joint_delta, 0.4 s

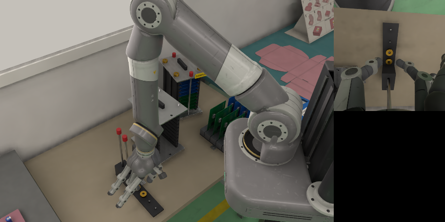R joints 14 48 2 133 20 -6 -76, 422 -76 853, 7 -2 -100, 68 73 4, 34, tips 0 -30 176, 30 124 157, 0 27 178, -30 119 162. Torso joints 909. Base. Camera 265 623 1826, 8 -75 -66, -99 -12 1

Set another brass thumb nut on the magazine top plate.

R524559521475527453484501t500500500i500500500m500500500r500506494 B500500500
